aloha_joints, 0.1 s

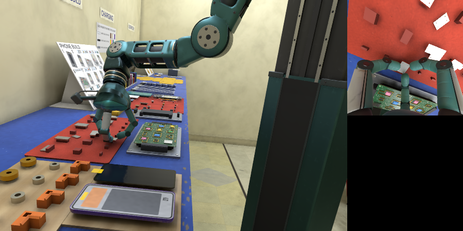R joints 42 14 71 38 -97 73, 383 -187 12, 0 0 -100, -42 -91 0, 24, tips 0 -20 136, 17 10 137, -18 10 136. Torso joints 813. Base. Camera 474 457 262, -38 -89 -25, -93 37 9
[0.741, 0.238, 1.233, 0.662, -1.687, 1.273, 0.16, 0.000, -0.020, 0.136, 0.017, 0.010, 0.137, -0.018, 0.010, 0.136, 0.813, 0.000, 0.000, 0.000]

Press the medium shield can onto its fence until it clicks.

[0.746, 0.225, 1.295, 0.666, -1.726, 1.303, 0.06, 0.000, -0.017, 0.134, 0.013, 0.008, 0.134, -0.013, 0.008, 0.134, 0.813, 0.000, 0.000, 0.000]
